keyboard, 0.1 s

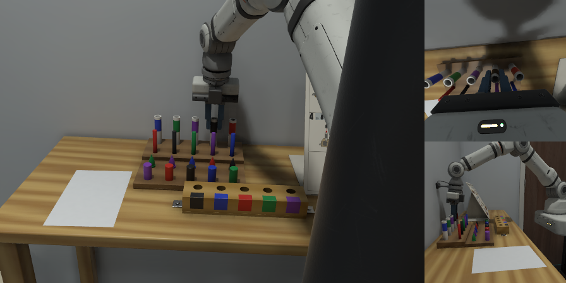R 20 379 904, 0 99 11, 100 0 -2, 17. Base. Camera 463, 2 43 90, 100 -4 0

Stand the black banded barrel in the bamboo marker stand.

> r6 x17
